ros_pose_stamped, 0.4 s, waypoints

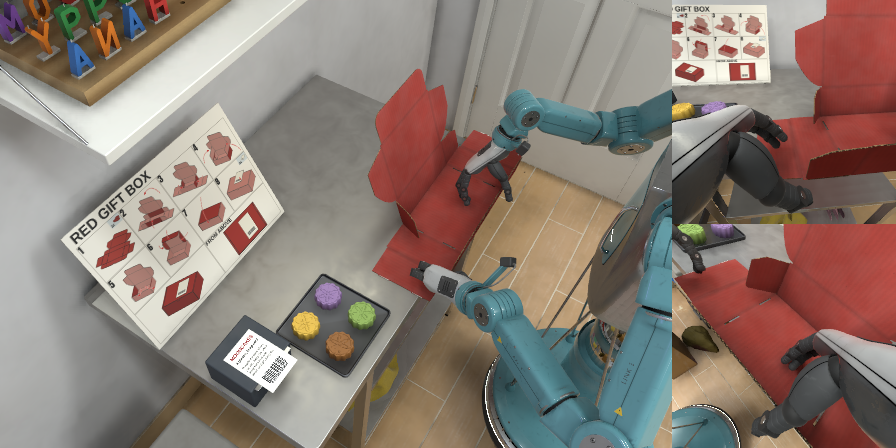R 408 -34 37, -45 20 -87, 87 32 -38, 81, tips 15 -2 125, 21 94 126, 4 95 125. L 393 210 43, 16 -62 -76, -97 -25 0, 71, tips 15 -4 124, 21 -90 125, 4 -90 125. Base. Camera 205 906 1116, 33 -50 -80, -83 -55 0
right_pose: {position: {x: 0.4083, y: -0.0343, z: 0.0373}, orientation: {x: -0.579, y: -0.775, z: 0.058, w: 0.247}}
right_gripper: {position: 0.0807}
right_thumb: {thumb_x: 0.0153, thumb_y: -0.0016, thumb_z: 0.1249}
right_index: {index_x: 0.0212, index_y: 0.0937, index_z: 0.1256}
right_middle: {middle_x: 0.0041, middle_y: 0.0945, middle_z: 0.1253}
left_pose: {position: {x: 0.3931, y: 0.2098, z: 0.0429}, orientation: {x: 0.742, y: -0.575, z: 0.272, w: 0.209}}
left_gripper: {position: 0.0705}
left_thumb: {thumb_x: 0.0148, thumb_y: -0.0041, thumb_z: 0.1239}
left_index: {index_x: 0.0210, index_y: -0.0897, index_z: 0.1249}
left_middle: {middle_x: 0.0045, middle_y: -0.0896, middle_z: 0.1248}
base: {forward: 0.0000, left: 0.0000, turn_left: 0.000}

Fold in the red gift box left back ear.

right_pose: {position: {x: 0.4036, y: -0.0351, z: 0.0285}, orientation: {x: -0.579, y: -0.771, z: 0.071, w: 0.257}}
right_gripper: {position: 0.0641}
right_thumb: {thumb_x: 0.0154, thumb_y: 0.0090, thumb_z: 0.1259}
right_index: {index_x: 0.0212, index_y: 0.0854, index_z: 0.1266}
right_middle: {middle_x: 0.0042, middle_y: 0.0900, middle_z: 0.1253}
left_pose: {position: {x: 0.4169, y: 0.1763, z: 0.0396}, orientation: {x: 0.745, y: -0.573, z: 0.271, w: 0.207}}
left_gripper: {position: 0.0707}
left_thumb: {thumb_x: 0.0148, thumb_y: -0.0040, thumb_z: 0.1239}
left_middle: {middle_x: 0.0045, middle_y: -0.0898, middle_z: 0.1249}
base: {forward: 0.0002, left: 0.0000, turn_left: 0.000}
